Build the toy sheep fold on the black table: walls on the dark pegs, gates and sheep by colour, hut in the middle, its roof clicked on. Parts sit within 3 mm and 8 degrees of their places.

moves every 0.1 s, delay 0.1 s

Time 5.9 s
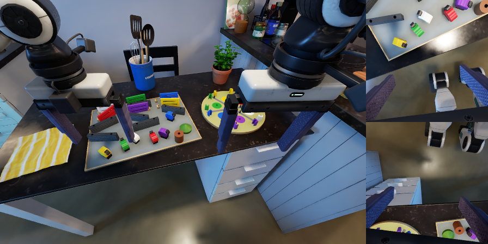C547 R538570297500600500400500496128e611516282 L449578309500600500600500504128e384522273 E498546

hold
B501500503
B502500510
B504500521
B505500532
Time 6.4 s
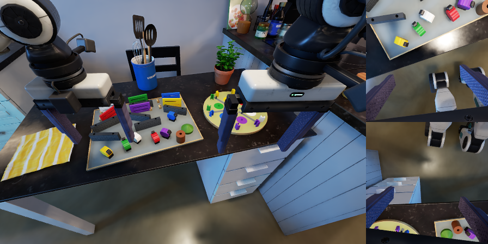C546 R538570297500600500400500496128e612516281 L449578309500600500600500504128e384522274 E498546

L499500500 B507500542
R499500500 B509501550
B511501558
R499500501 B512501564
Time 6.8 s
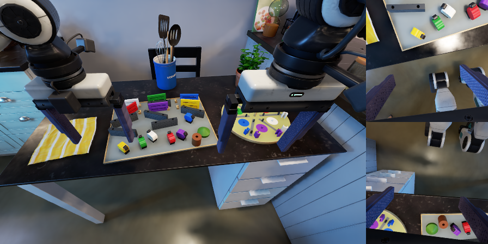C546 R538570297500600500400500496128e613516279 L449578309500600500600500504128e385522275 E498546

L499500500 B512500570
B513501574
B514501577
B514501578
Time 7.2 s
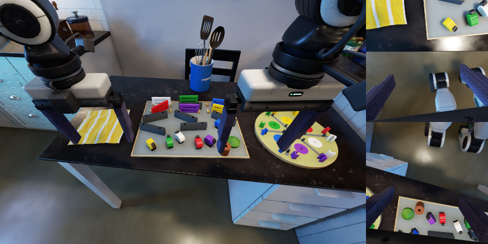C546 R538570297500600500400500496128e613516279 L449578309500600500600500504128e385522276 E498546

B514501578
L500500499 B514501576
B513501573
B512501569
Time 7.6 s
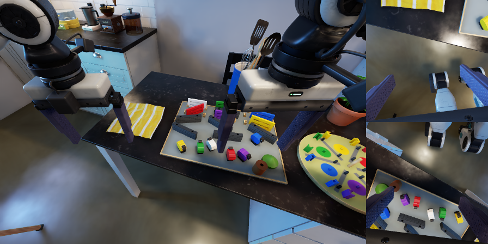C547 R538570297500600499400500496128e613516279 L449578309500600500600500504128e385522275 E498546

B511501563
B510500556
L501500500 B509500548
B507500539
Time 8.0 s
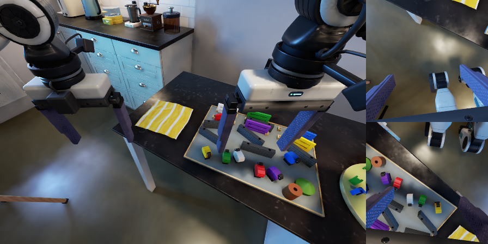C547 R538570297500600499400500496128e612516280 L449578309500600500600500504128e385522274 E498546

B505500529
B503500519
R501500499 L501500500 B502500509
L501500501
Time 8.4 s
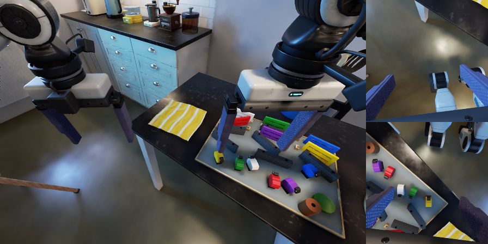C547 R538570297500600499400500496128e611516283 L449578309500600500600500504128e384522273 E498546

hold
hold
hold
hold
E486495
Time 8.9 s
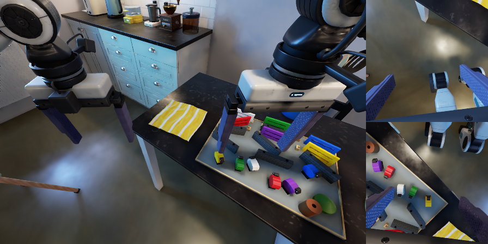C546 R538570297500600500400500496128e611516282 L449578309500600500600500504128e384522273 E498546

E459485
E426472
E398461
E385456
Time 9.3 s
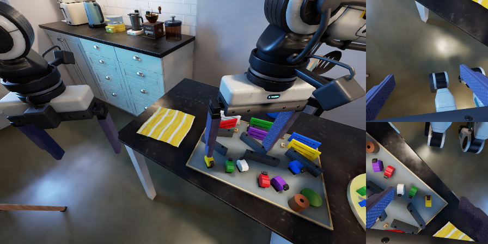C543 R528571301500600500402500482128e603517297 L438579300500600500598500518128e379523255 E490543

E390459
E413467
E447480
hold
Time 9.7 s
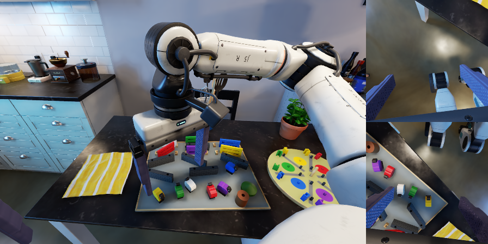C533 R493575304500600499421500439128e561521334 L413583263500600500580500561128e380527196 E463533

hold
hold
hold
hold
hold
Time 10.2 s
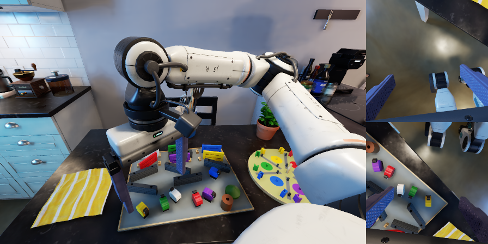C531 R486576303500600499426500433128e551521339 L410584255500600500574500567128e383528185 E458531

R497496507500506500460
R494494514500514500460
R491501522500522500460
R489510528500527500500
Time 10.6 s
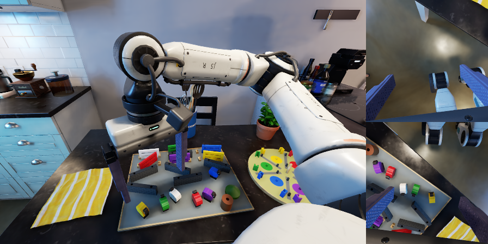C531 R484575307500600499417500444128e551521339 L410584255500600500574500567128e383528185 E458531

R487516531500529500460
R487520532501531500460
R486523533501532500460e498507502
R486523533501531501460e496505501
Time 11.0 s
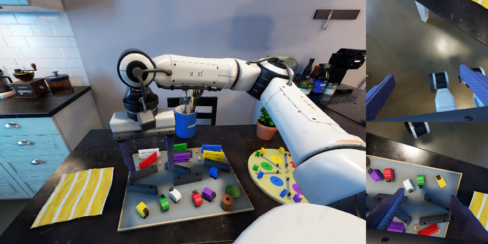C531 R478582321500600499401500487088e551524339 L410584255500600500574500567128e383528185 E458531

R486523533501531501460
R486523532500531501460
R487523532500531500477
R487523532501531500500
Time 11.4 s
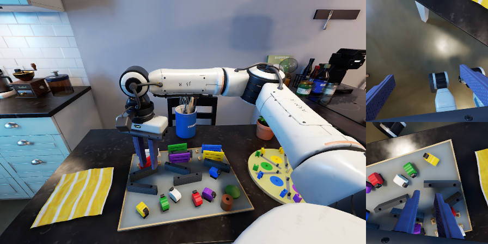C531 R472593335500600499406500534025e548528340 L410584255500600500574500567128e383528185 E458531

R486524532501532501500
R486526532501531501500
R487528530501529500500
R488529527501525500500
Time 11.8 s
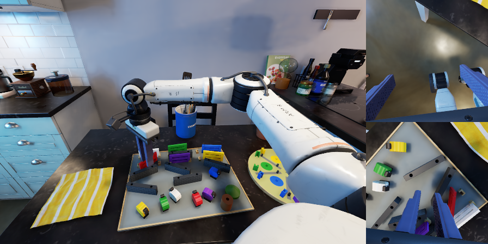C531 R466604349500600499432501574025e542532341 L410584255500600500574500567128e383528185 E458531

R492527519501518501500
R496522511501511501500e493507500
R498512504
R499504501
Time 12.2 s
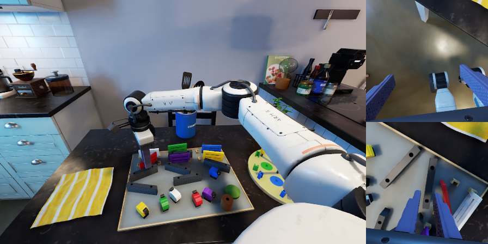C531 R464614356500600500452500588025e536537340 L410584255500600500574500567128e383528185 E458531

R500500500500500500500
hold
hold
R499512500
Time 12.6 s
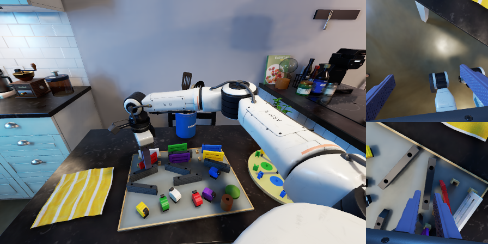C531 R464615357500600500453500588025e536538340 L410584255500600500574500567128e383528185 E458531

R500523501
R500525501
R500520500
R500512500
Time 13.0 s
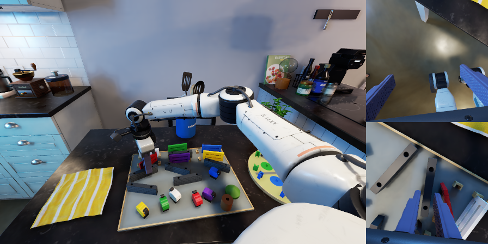C531 R463624357500600500452500588025e535541340 L410584255500600500574500567128e383528185 E458531

hold
hold
R500500499500500500475
hold
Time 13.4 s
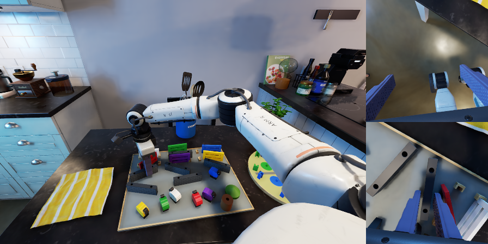C531 R463626357500600500452500588025e535543340 L410584255500600500574500567128e383528185 E458531

hold
hold
hold
hold
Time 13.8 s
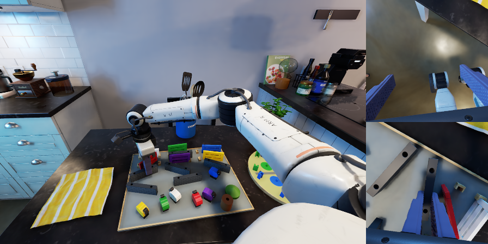C531 R463626357500600500452500588014e535543340 L410584255500600500574500567128e383528185 E458531

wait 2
R500486500
R501472500
R507467500
R517470498500499500500
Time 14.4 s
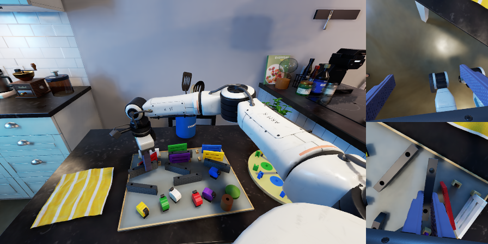C531 R464620357500600500452500588014e536540340 L410584255500600500574500567128e383528185 E458531

R530478497500498500500
R542487496500497500500
R549494496500496500500
R552498495499495499500
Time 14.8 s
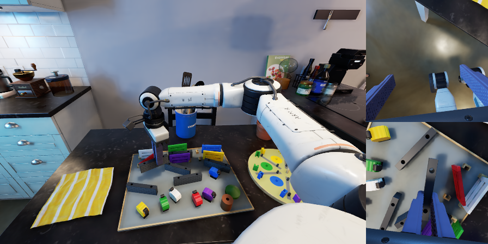C531 R479610356499600501449499586014e550536341 L410584255500600500574500567128e383528185 E458531

R553501495499494499500e550501491
R553501495499493499500e551501487
R553500494499493499500e548503484
R552500495500493499500
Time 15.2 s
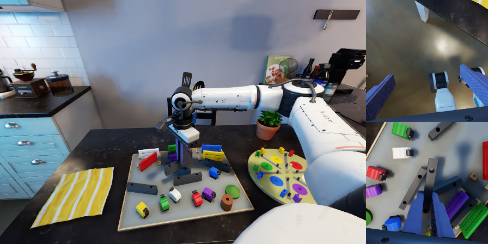C531 R502610353499600500441499581014e573536337 L410584255500600500574500567128e383528185 E458531

R552500495500492499500
R553500495499492499500
R553500495499492500500
R552500495500492500500
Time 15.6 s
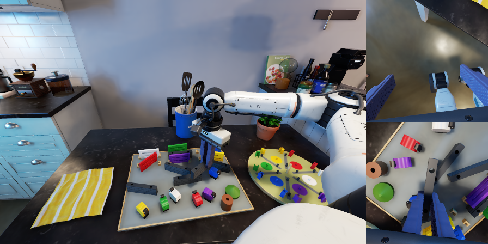C531 R525610351499600500432499573014e594540327 L410584255500600500574500567128e383528185 E458531

R552500495500492499500
R552500495500492499500
R553500495500492499500e529512460
R553500495500492499500e525513460
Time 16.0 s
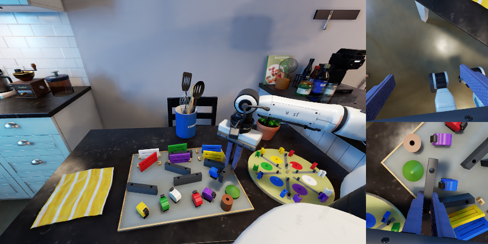C531 R548610349499600501423499564014e611544311 L410584255500600500574500567128e383528185 E458531

R552500495499492499500e520511462
R552500495499493499500e517510462
R552500495500493499500e513509464
R553501495500494499500
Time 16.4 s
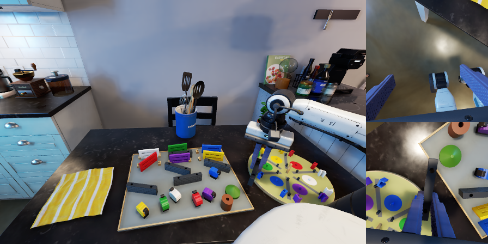C531 R572609347499600500417499555014e620549293 L410584255500600500574500567128e383528185 E458531

R553501495500495500500
R551502495500495499500e506504471
R546507496500496499500e504504476
R538514497500497499500e502503483
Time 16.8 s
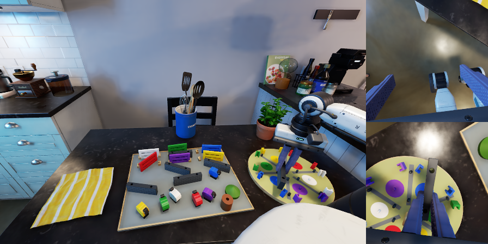C531 R594610345499600500412499548014e624552278 L410584255500600500574500567128e383528185 E458531

R524519497
R511520499
R503513500
hold
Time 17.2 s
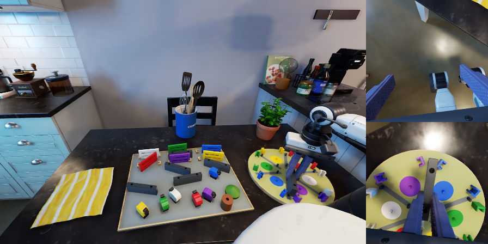C531 R603618344500600500412500547014e625553272 L410584255500600500574500567128e383528185 E458531

R500500500
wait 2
R500501500
R501503501
R501505501
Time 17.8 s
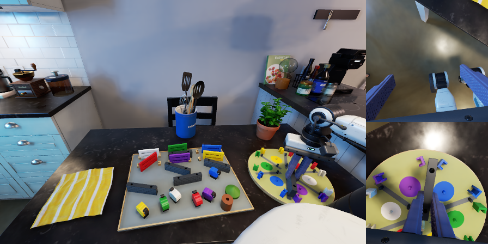C531 R603619344500600500412500547014e625553272 L410584255500600500574500567128e383528185 E458531

R500508500500499500500
R500512500
R500514500e499506500
R500510500e499506500
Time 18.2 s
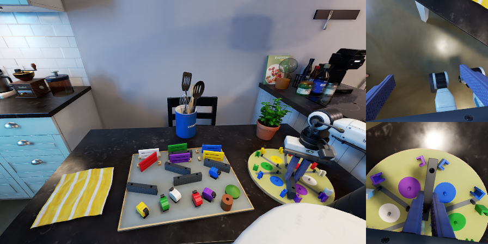C531 R604622344500600500411500546014e625553272 L410584255500600500574500567128e383528185 E458531

Re500501499
hold
hold
R500503500500500501510
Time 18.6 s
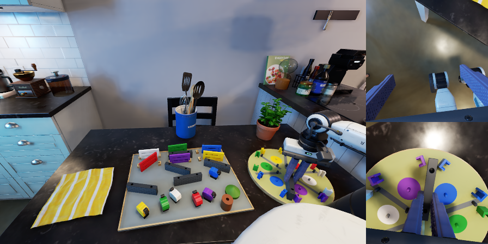C531 R604624345500600500411500546014e625554273 L410584255500600500574500567128e383528185 E458531

R500501500
R500500500
hold
hold
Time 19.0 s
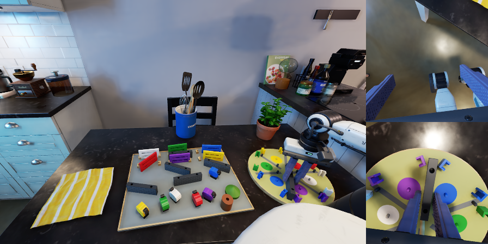C531 R604623344500600500411499546024e625554272 L410584255500600500574500567128e383528185 E458531

hold
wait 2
R499487500
R497475500500501500500e500497502
R487473500499503499500e500498506
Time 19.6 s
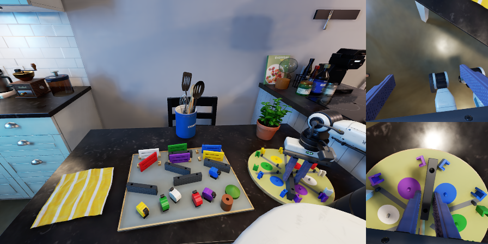C531 R604621345499600501411499546024e625553272 L410584255500600500574500567128e383528185 E458531

R474478501500505499500
R461485501500508500500
R452491501499511500500
R448496502499512500500e494498530
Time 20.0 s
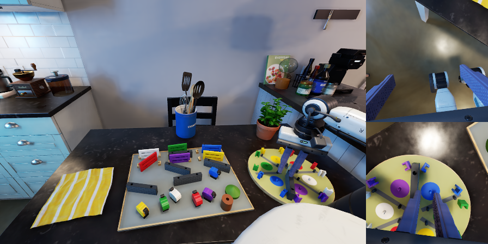C531 R593611345500600501415500553024e625552277 L410584255500600500574500567128e383528185 E458531

R447499501500513501500e491499532
R447499501500514501500e491496532
R447499501500514501500e487494536
R447499502500514501500
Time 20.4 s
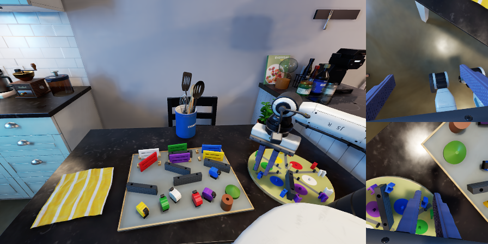C531 R570610345500600500427500568024e621550291 L410584255500600500574500567128e383528185 E458531

R447499502500515501500
R447500501500515501500
R446499502500515501500
R447498502500514501500
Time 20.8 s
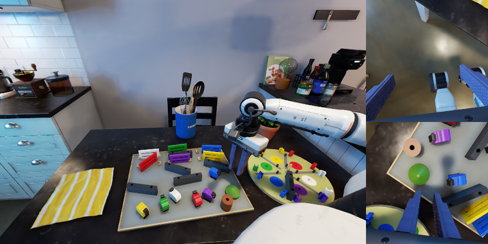C531 R546610346500600500443500583024e612546309 L410585255500600500574500567128e383528185 E458531

R447499501500514500500
R447499502501514501500
R448500502501513501500
R451504501500511501500
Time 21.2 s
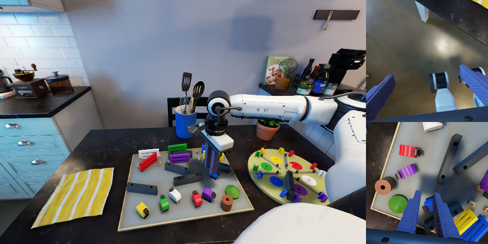C531 R523610346501600500462500593024e595540326 L410585255500600500574500567128e383528185 E458531

R456509501500509501500
R469514501500507501500
R482516501
R493511501501501501500
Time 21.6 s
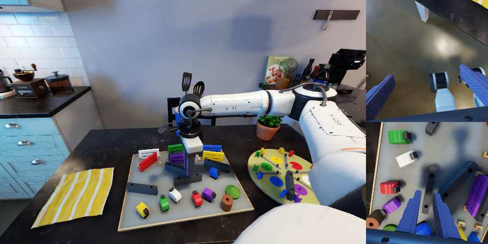C531 R505613346501600500475500597024e578538336 L410585255500600500574500567128e383528185 E458531

hold
hold
hold
R500511500e499499500
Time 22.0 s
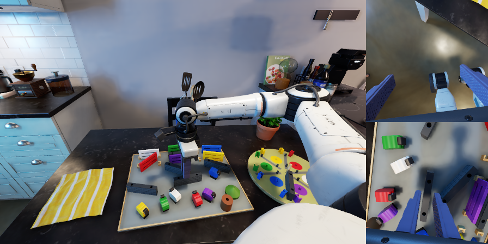C531 R502617347500600501477499597024e576539336 L410584255500600500574500567128e383528185 E458531

R500521500
R500522501
R501518501
R500510500
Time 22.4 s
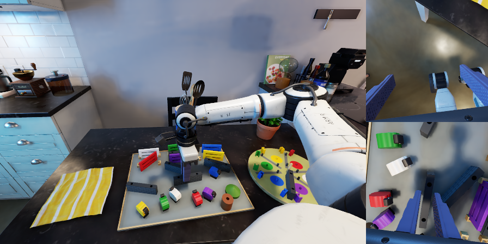C531 R502622347500600500477500597024e575539337 L410583255500600500574500567128e383528185 E458531

hold
hold
R500500500500500500476
hold
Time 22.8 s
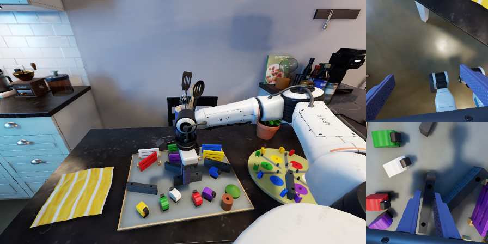C531 R502625347500600501477499597024e575539337 L410583255500600500574500567128e383528185 E458531

hold
hold
hold
hold
R500486500
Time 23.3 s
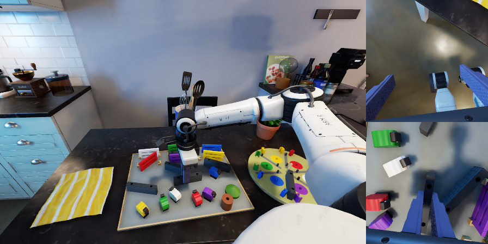C531 R502625347500600500477499597014e575539337 L410583255500600500574500567128e383528185 E458531

R501473500
R506467500
R513468502
R526475503499501500500
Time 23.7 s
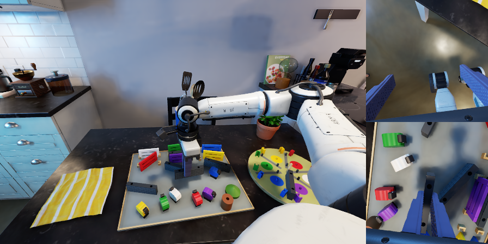C531 R504614347499600501477499597014e578537336 L410583255500600500574500567128e383528185 E458531

R538484504499502500500
R546492505500503499500
R550497506500503499500
R551499506500503499500
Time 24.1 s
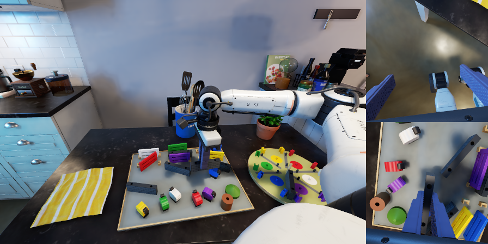C531 R521607349499600500480499598014e592539328 L410583255500600500574500567128e383528185 E458531

R551500506500504499500
R551500506500504499500
R551499506500504499500
R551499506500505500500
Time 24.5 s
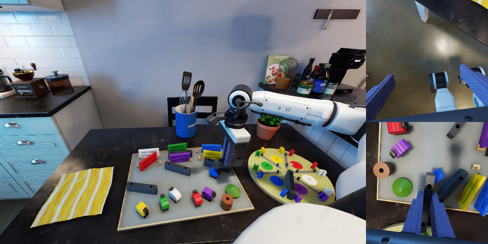C531 R544607352499600500486500599014e607543315 L410583255500600500574500567128e383528185 E458531

R551499506500505500500
R551499506500504499500e517511470
R551500506500503499500e513513473
R550502506500503499500
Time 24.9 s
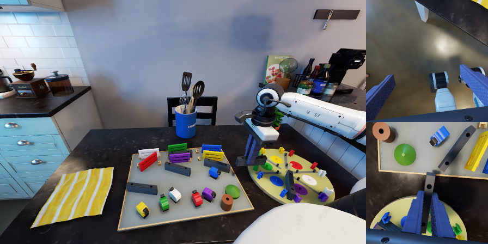C531 R567607355499600500492499600014e617549301 L410584255500600500574500567128e383528185 E458531

R549505505499503499500
R540511504500502499500
R530518504
R516522502e502504493
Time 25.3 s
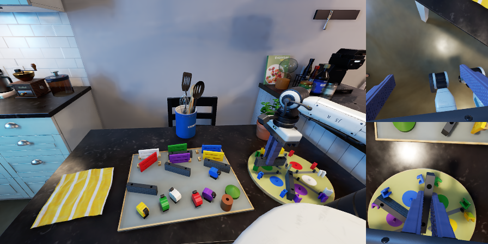C531 R586611357500600500496500600014e621551291 L410584254500600500574500567128e383528185 E458531

R505522501
R500513501
R500504500
hold
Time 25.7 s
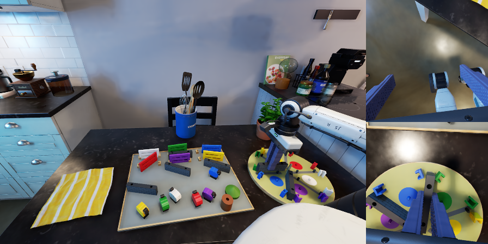C531 R589618357500600500496500600014e621552289 L410584255500600500574500567128e383528185 E458531

hold
R499502500
R499504500
R499506500
R500508500
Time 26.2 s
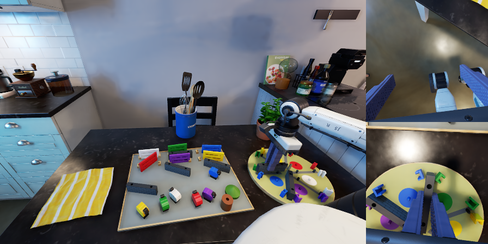C531 R588619357500600500496500600014e621552289 L410584255500600500574500567128e383528185 E458531

R500511500
R500514500
R500510500
hold
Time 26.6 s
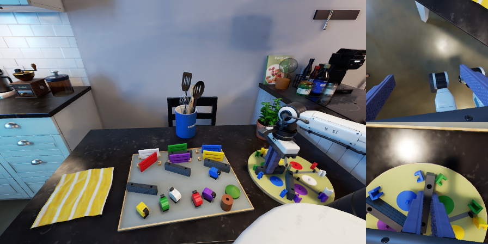C531 R588623357500600500496500600014e621552290 L410584255500600500574500567128e383528185 E458531

hold
R500503500500500500510
R500501500
R500500500
hold
